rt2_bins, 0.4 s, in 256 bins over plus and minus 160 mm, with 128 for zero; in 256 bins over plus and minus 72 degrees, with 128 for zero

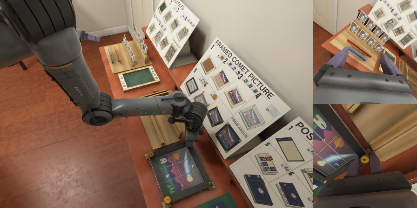R 330 -469 36, 0 0 -100, 76 65 0, 31. L 394 327 172, 80 -26 -53, -8 -94 34, 94. Base. Camera -54 -654 807, 44 45 -78, 71 -70 -1

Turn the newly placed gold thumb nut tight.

0 128 128 128 129 127 212 172 128 128 128 128 128 128 0 128 128 128
